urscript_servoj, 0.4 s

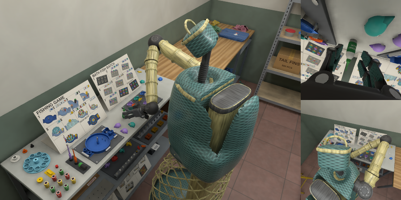R joints 105 -2 59 137 -146 -96 136, 475 165 72, 79 20 -57, -25 97 0, 55. Torso joints 624. Camera -512 903 1137, 57 -55 -61, -67 -74 3
servoj([1.8283, -0.0385, 1.0335, 2.3998, -2.5451, -1.6678, 2.3684])
rq_move(130)
set_torso([0.624])

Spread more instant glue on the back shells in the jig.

servoj([1.8140, -0.0296, 0.9929, 2.3385, -2.5860, -1.6069, 2.3478])
